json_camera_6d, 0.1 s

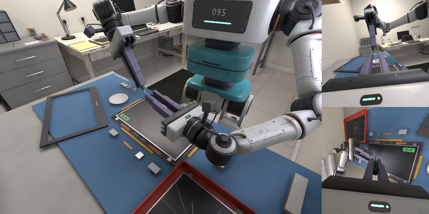R -69 -82 543, 44 90 7, -48 17 86, 13. L -27 -34 524, -65 -52 56, 76 -41 50, 20. Base. Camera 443, -2 -79 -61
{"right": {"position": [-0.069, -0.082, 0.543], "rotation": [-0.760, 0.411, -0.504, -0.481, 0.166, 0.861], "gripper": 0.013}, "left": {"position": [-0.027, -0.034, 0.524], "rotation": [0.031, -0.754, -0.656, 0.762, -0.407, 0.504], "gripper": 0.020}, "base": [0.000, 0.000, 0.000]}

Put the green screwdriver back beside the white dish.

{"right": {"position": [-0.070, -0.081, 0.543], "rotation": [-0.760, 0.413, -0.503, -0.480, 0.166, 0.861], "gripper": 0.000}, "left": {"position": [-0.044, -0.047, 0.538], "rotation": [0.031, -0.755, -0.655, 0.761, -0.407, 0.505], "gripper": 0.020}, "base": [0.000, 0.000, 0.000]}
